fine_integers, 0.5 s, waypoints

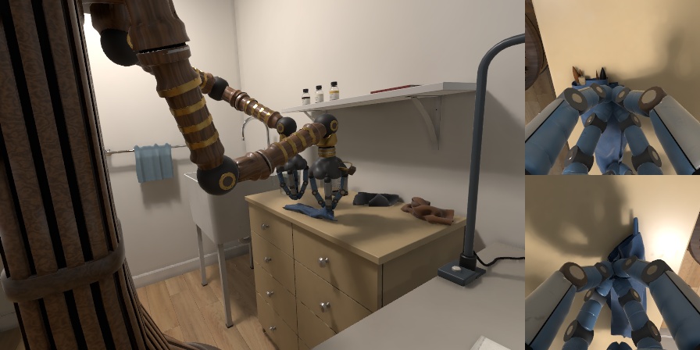R 653 -93 200, 7 4 -100, -70 71 -2, 3, tips 0 -11 181, 14 1 181, 0 12 181, -10 -1 181. L 640 90 202, 6 -5 -100, 71 70 1, 2, tips 0 10 180, 11 -1 181, 0 -11 181, -12 0 181. Base. Camera 0 -781 494, 48 86 -18, 86 -50 -7
65310,-9296,19981,-11686,28307,243,255,0,-1051,18054,1425,78,18068,-45,1164,18095,-1046,-107,18071,64046,9016,20228,11771,28279,-326,173,0,1024,17991,1118,-51,18083,-46,-1109,18076,-1152,-7,18073,0,0,0

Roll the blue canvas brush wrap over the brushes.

65289,-9313,19996,-11678,28294,354,0,0,548,17170,-821,-42,16738,34,-1146,16747,1234,12,16709,64010,9026,20196,11779,28293,-339,0,0,524,17691,331,-54,17652,-66,-266,17644,-352,-7,17672,18,-12,-1
